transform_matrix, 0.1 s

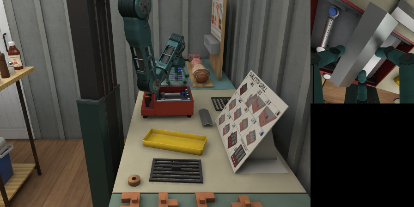R 182 307 149, 3 -8 -100, 23 -97 8, 61, tips 0 -45 153, 31 18 151, -30 18 152. Base. Camera 473 -1065 627, -27 88 -39, 96 28 -3
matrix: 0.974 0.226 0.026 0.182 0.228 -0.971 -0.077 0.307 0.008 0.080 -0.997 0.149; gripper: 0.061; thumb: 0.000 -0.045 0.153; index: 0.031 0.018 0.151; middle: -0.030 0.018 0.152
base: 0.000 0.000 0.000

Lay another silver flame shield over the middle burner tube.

matrix: 0.967 0.250 0.039 0.164 0.253 -0.959 -0.125 0.300 0.006 0.131 -0.991 0.130; gripper: 0.046; thumb: 0.000 -0.029 0.150; index: 0.028 0.008 0.149; middle: -0.025 0.006 0.149
